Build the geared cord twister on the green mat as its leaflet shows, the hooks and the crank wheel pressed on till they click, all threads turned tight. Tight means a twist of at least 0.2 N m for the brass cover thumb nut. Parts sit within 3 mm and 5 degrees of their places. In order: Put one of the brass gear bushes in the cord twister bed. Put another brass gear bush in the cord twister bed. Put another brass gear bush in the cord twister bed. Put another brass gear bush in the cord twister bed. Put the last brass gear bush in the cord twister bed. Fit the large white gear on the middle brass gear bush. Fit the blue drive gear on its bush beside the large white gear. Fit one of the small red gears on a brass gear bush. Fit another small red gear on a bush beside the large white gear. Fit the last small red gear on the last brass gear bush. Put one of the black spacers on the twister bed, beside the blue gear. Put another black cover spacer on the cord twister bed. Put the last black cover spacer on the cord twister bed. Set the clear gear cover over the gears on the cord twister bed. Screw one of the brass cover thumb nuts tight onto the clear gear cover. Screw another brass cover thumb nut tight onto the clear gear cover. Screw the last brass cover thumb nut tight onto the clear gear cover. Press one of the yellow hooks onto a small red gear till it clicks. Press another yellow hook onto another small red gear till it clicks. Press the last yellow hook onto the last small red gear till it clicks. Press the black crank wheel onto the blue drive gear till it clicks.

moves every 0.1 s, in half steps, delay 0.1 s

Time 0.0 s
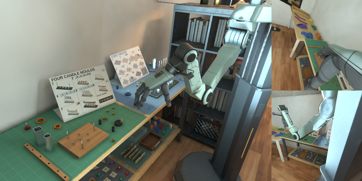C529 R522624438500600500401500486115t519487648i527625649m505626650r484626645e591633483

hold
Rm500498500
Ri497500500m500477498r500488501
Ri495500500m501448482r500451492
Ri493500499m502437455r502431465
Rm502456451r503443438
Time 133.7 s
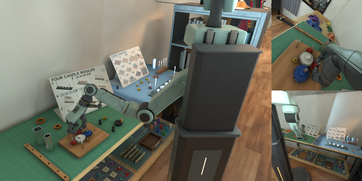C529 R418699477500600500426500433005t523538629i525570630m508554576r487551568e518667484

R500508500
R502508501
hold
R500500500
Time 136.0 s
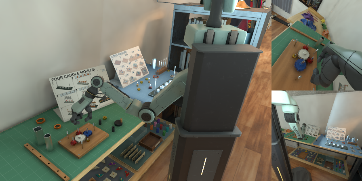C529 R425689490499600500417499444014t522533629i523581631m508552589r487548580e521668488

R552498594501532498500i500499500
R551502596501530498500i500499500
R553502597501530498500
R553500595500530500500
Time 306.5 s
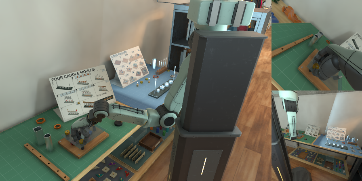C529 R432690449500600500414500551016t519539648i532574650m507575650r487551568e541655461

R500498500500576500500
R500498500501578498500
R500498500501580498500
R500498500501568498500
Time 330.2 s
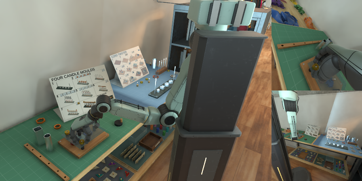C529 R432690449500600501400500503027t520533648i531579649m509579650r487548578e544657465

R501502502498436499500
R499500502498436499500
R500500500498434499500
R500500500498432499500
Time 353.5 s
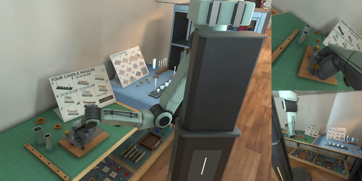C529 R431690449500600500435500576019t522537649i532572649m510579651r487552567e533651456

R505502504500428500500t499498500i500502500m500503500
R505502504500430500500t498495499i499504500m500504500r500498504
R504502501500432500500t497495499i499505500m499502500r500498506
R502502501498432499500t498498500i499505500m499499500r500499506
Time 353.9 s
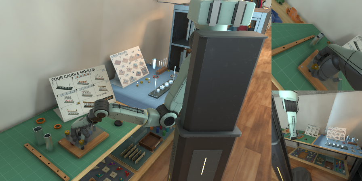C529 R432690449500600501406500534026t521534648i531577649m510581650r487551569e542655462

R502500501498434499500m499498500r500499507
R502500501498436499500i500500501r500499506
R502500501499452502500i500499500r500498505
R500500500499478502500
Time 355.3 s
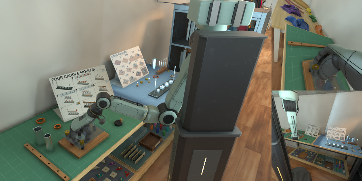C529 R432690449500600500402500481020t520537649i531575650m508577650r487548579e543657468

hold
Rt502525491i498487496m500484494r500500497
Rm500485494r500500497
Rr500500497
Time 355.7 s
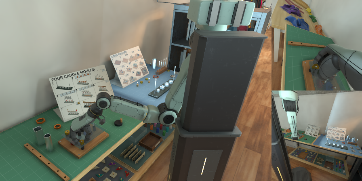C529 R432690449499600500402500482016t520538648i531573650m508575650r487548575e544657468

Rr500501497
Rr500501497
R502500501500506500500
R502500501500516500500r500501497
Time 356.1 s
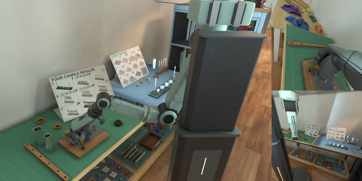C529 R432690449499600500402500482017t520538648i531573650m508575650r487549571e544657468

R502500501500522500500
R500500500501524498500t503529489i498486495m499483493r500501498
R500500500501526498500t503527490i498487495m499484493r499502499
R501500502500526500500t505531488i497486494m499482492
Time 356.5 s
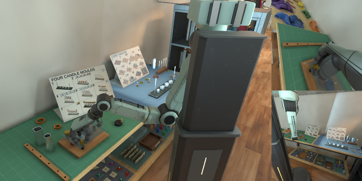C529 R432690449500600500400500499016t518538648i532572650m508575650r487550568e544657466

R501500502500526500500t507534486i496485494m499480491
R501500502500526500500t508536485i496484494
R501500502500524500500t509536485m498479490
R501500502501524498500t510536485
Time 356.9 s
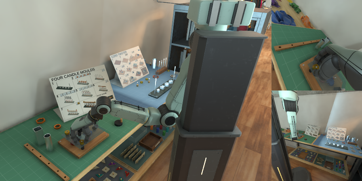C529 R432690449499600500402499518015t515539648i531571649m509576650r486552567e544657465

R501500502501526498500
R501500502500526500500t513536485
R503500503500526500500
R503500503501526498500t515536484
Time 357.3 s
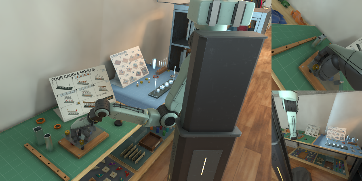C529 R432690449499600500407499536015t512539648i531571649m508576650r486552567e543656463

R501500502501528498500
R502500501500528500500t516536484i496484493
R501500502500526500500
R501500502501526498500t519535485i496483493
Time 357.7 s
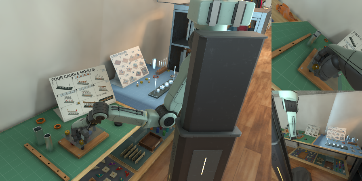C529 R432690449499600500415499553013t511540647i532571649m508575650r486552567e541655460

R501500502501526498500
R501498502499528498500t522535484i495483493m499479490
R500498500498528499500
R497500495500526500500i494479492m499487494
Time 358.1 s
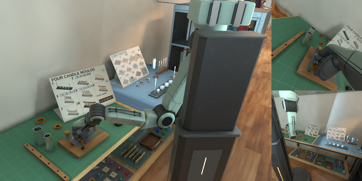C529 R432690450500600500427500569011t513540647i532574650m507569648r486552567e538653458

R496500493501526498500
R494500492499526498500t521536484i496477491m500491496
R494500492498518499500i497478491m501496498
R492500491500508500500
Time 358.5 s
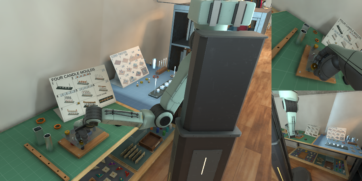C529 R433690450500600500441500581009t514541647i531575650m507564646r486552567e534651456

Rt521535484i496475490m500496498
hold
Rt519534485i495477491
R490500491498498499500t511517495i497488496m500499499
R490500491498496499500t499500500i499500500m500501500
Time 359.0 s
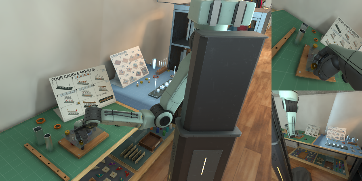C529 R433690450500600501443499582008t514542647i532575650m507564646r486552567e533651455

R490500491498494499500t500499500
R492500491498494499500i500501500m500501500
R492500491498476499500t502500500m500502501
R492500491498444499500t502499500i500502500m501503501
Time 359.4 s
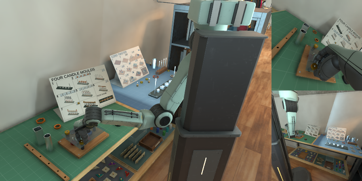C529 R433690450500600501441499580012t512539647i531577650m507565646r486552567e534651456

R492500491498426499500t502495500i500505500m501509501r500499501
R493500490498426501500t504493501i500505500m501514503r500498505
R493502490498430501500t504495501m502516503r501497508
R496500493500432500500i499501500m502512503r501497508
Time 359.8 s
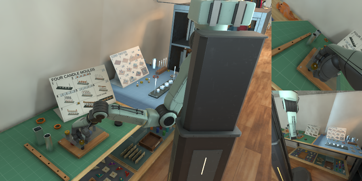C529 R433690450500600500411500545023t515535647i531582650m507573647r486551569e541655461

R502500499500434500500t502500501i499499500m501505502r500499506
R504500501498434501500m499498501r500500504
R501500502498444501500
R499500502498468501500i500499500m499496499
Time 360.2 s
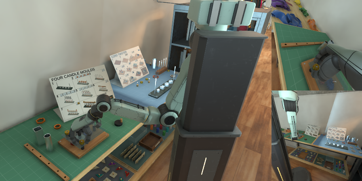C529 R432690449500600501400500495030t519533649i530582650m509583650r486548578e544657466

Ri500499500
Ri500498500
R500500500500500500500
hold
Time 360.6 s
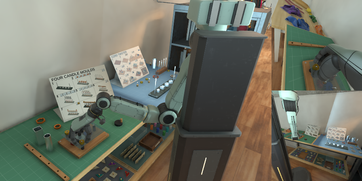C529 R432690449500600500402500481027t519533649i530581650m508579650r487548579e544657468

R500500500t501504500i500497500m500497500
Rt501506500i500495500m500496500
Rt500506500i500494500m500496500
Rt500501500i500494500m500501500
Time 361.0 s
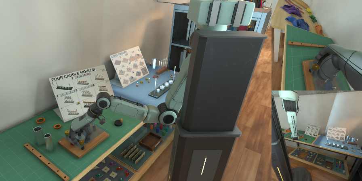C529 R432690449500600500402500481022t519536649i530577650m508578650r487548579e543657468

Rt500506498i500497499m500497499
Rt502521493i499491497m500490496r500500498
Rt503529489i498488495m500485494r500500496
hold
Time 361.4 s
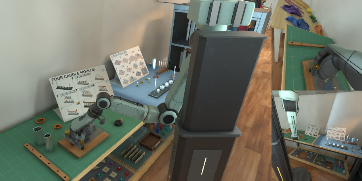C529 R432690449500600500402500481017t520539649i531574650m508577650r487548578e543657468

Ri498488496m499486494r500500497
Rr500500497
Rr500500497
Rr500501497
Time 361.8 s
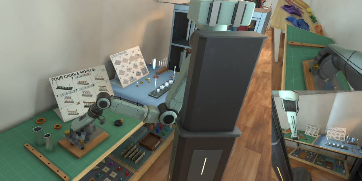C529 R432690449500600500402500481016t520539648i531573650m508577650r487549573e544657468

Rr500501497
R500498500500504500500
R500498500500514500500r500501497
R498498499500522500500
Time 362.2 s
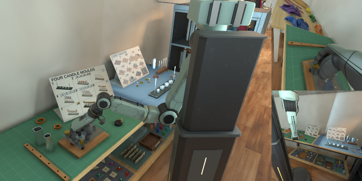C529 R432690449500600500401500484016t520540648i531573650m508577650r487550570e544657468

R498498499500526500500
R500498500500526500500t504528490i497488496m500485494r500502499
R499498502500524500500t506530488i497487495m500484493
R499498502500524500500t507531488i497486495m499483493
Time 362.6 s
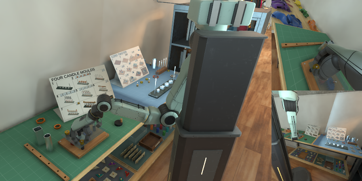C529 R432690449500600500400500503016t517540648i531572649m508577650r487552568e544657466

R499498502500526500500t508535485i497485494m499481491
R499498502500526500500t510537484i497485494m499480491
R499498502502526499500
R499498504502526499500t512536484
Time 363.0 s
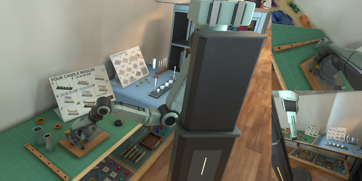C529 R432690448500600499402500521015t514540648i531571649m509577650r487552567e544657464

R499498504500526500500
R501498504500526500500t515537484m498479490
R501498504500526500500
R499498502501526498500t517537484
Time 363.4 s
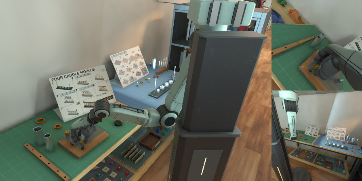C529 R432690448499600500408500539015t512540648i531571649m509577650r487552567e543656462

R501498502501528498500
R501498502500528500500t519537483m497478490
R501498502500526500500
R499498502501526498500t520537483i496484494m499481491
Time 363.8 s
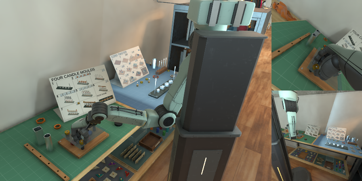C529 R432690449499600500417500556013t512541647i532571649m507576649r487552567e540655460

R499498502501528498500
R499498502500528500500t521537483i495483493
R499500504501526498500
R503500505501526498500t503532486i496485494m499478490
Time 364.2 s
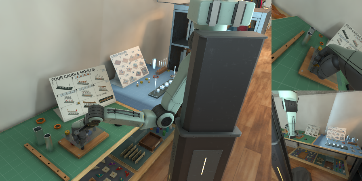C529 R431690448499600499430500571001t533552644i531568648m507576649r487552567e536653457

R510498501501526498500t490513494m500483493
R511498497501522498500t490513494
Rt490514493i498486494m500485493
Ri498485495m498484493
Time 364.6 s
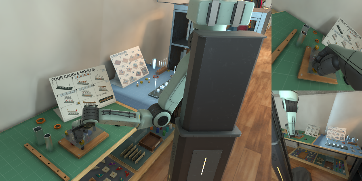C529 R430690449499600500443500582000t534562641i529568648m509572649r487552567e532650455

hold
Rt491515493
Rt493512494i499485494m500485493r500499501
Rt492496502i500495497m501495497r500498505
Rt489476507i501507500m501506500r500497509
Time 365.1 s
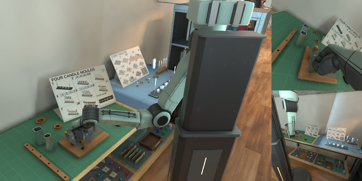C529 R430690449499600500443500582000t534562641i529570650m507571649r487552568e532650455

Rt488467508i501511500m501510501r500500508
Rt487466508m500510501r500499507
Rt485467506r500499504
Rt487482501m500502500
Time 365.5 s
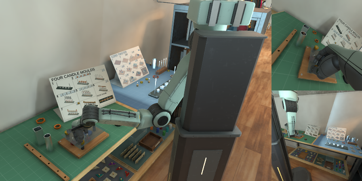C529 R431689449500600500443500582024t527538648i531580650m508581650r487550578e532650455

Rt496498500
R500492500t501506500m500499500
R502470501
R501454519500504500500t502504500
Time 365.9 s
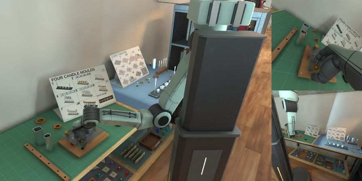C529 R432690449500600500443500582037t518526649i531582650m508583650r487549580e532650455

R499452554500510500500
R499464583500514500500
R500482600500516500500
R500498606501518498500
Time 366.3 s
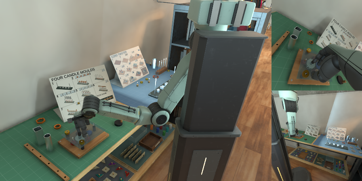C529 R431680460499600500448500586033t519530649i531582650m508582650r487549580e530650458

R500504606502518499500
R501506604502518501500
R501508604502518501500
R500508606502518501500
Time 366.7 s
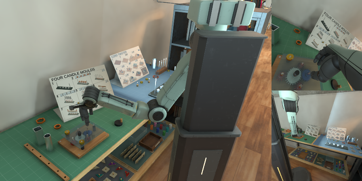C529 R432680483500600500461500592033t519530649i531582650m508582650r487549580e529650466

R500506606502520501500
R499506602502518501500
R500506598502516501500
R500504585502516501500
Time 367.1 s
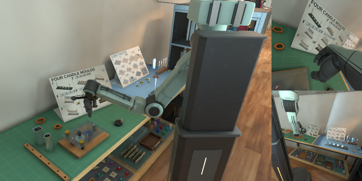C529 R431682507500600500474500597033t519530649i531582650m508582650r487549580e526648474

R500502563502512501500
R499502537502506501500
R500502515
hold
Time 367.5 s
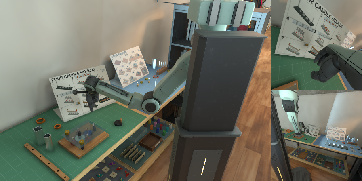C529 R432683522500600500482500598033t519530649i531582650m508582650r487549580e524647480

R501498498500500500500
hold
hold
B500500498
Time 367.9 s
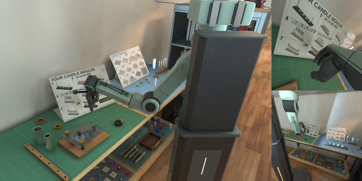C529 R432683522500600500483500598033t519530649i531582650m508582650r487549580e524646480

R500500500 B499500492
B497500483
B496500472
R502498501 B495500462
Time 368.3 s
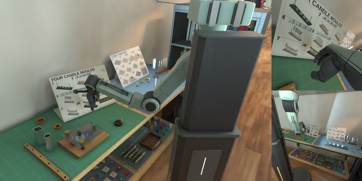C529 R433683525500600500485500599033t519530649i531582650m508582650r487549580e524646480

R503500503 B493500454
R503500503500502500500 B492500447
B492500441
B491500437
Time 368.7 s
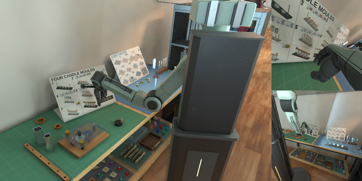C529 R444683541500600500498500600033t519530649i531582650m508582650r487549580e528646485

B491500434
R500500500 B490501432
B490500434
B491500435
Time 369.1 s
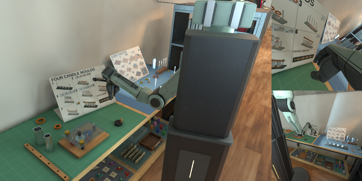C529 R463683561500600500517500598033t519530649i531582650m508582650r487549580e535646490

B491500439
B491500445
B493500451
B494500458
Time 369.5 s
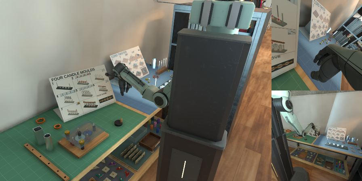C529 R484683576500600500535500594033t519530649i531582650m508582650r487549580e543646494

R500500500 B495500468
R498500499 B496500478
B498500489
R496500499 B500500497
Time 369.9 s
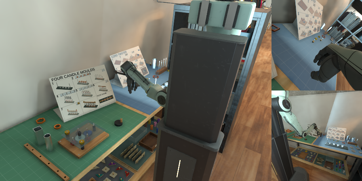C529 R497683583500600500544500590033t519530649i531582650m508582650r487549580e547646495

R498500499 B504500501
B510500502
B516500503
B522500505
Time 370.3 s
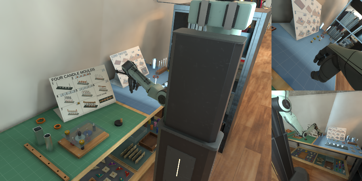C529 R500683585501600500545500589033t519530649i531582650m508582650r487549580e549646497

B527500506
B532501506
B537501506
B541501504
